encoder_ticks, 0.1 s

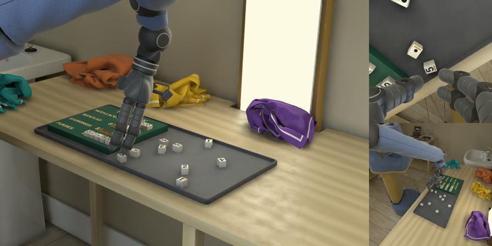R joints -30 120 16 126 -59 31 -63, 491 -421 56, -25 25 -93, -89 -44 12, 22, tips 0 -23 176, 15 21 178, -15 21 179. Torso joints 577. Base. Camera -770 -946 629, 90 26 -36, 28 -96 2
1707,3408,2234,3486,1377,2400,1331,22,0,-23,176,15,21,178,-15,21,179,577,0,0,2048

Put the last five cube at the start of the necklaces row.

1703,3411,2233,3481,1376,2406,1329,22,0,-23,176,15,22,178,-15,21,178,577,0,0,2048
